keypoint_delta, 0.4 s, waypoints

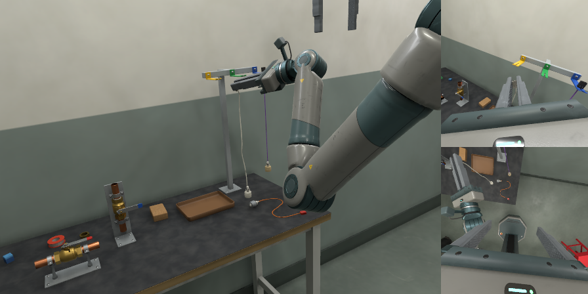R 349 -43 996, 0 100 0, 88 0 47, 128. L 45 105 1039, -76 19 63, 54 -36 76, 13. Camera 585, -3 29 96, 100 9 0

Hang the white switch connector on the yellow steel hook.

R500500500500500500500500499 L437475484553470539554449567
